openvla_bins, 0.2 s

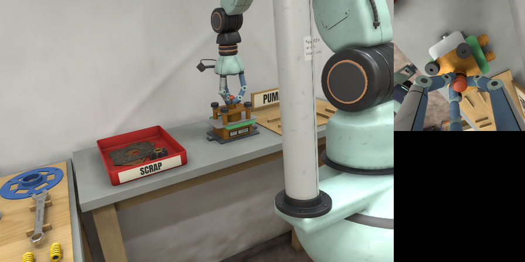R 111 -104 986, 9 92 38, 59 -35 73, 17, tips 0 -15 144, 8 15 142, -17 -3 142. Base. Camera 408, -9 -92 -38

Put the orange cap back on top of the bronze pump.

128 127 128 128 128 128 34 128 129 126 126 127 126 130 127 125 128 128 128
